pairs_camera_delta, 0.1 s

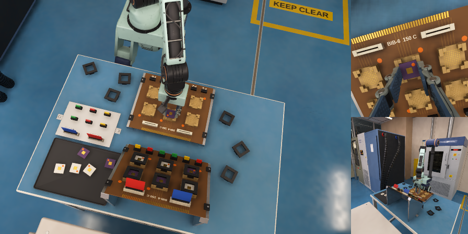R -18 -20 1110, -7 42 91, -97 -23 3, 34. Base. Camera 1918, 7 -40 -91

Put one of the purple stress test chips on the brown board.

position x=+0 y=+0 z=+0 grip=+15 | base forward=+0 left=+0 turn_left=+0.0
